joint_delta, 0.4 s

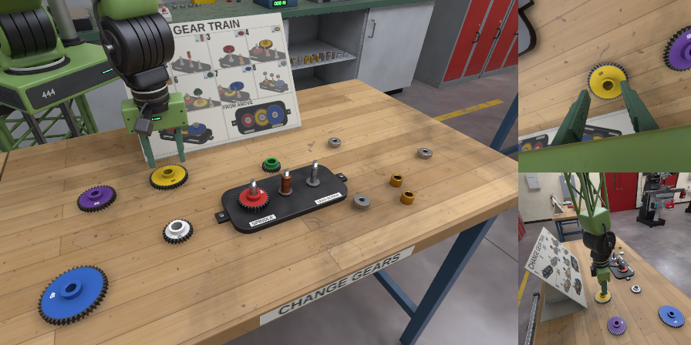R joints 11 40 131 1 9 31, 646 -115 900, 0 0 -100, -69 -73 0, 51. Torso joints 707. Base. Camera 1079 -484 1279, -39 69 -61, 87 48 -2

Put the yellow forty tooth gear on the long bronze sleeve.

R501505510499487500500 B500500500
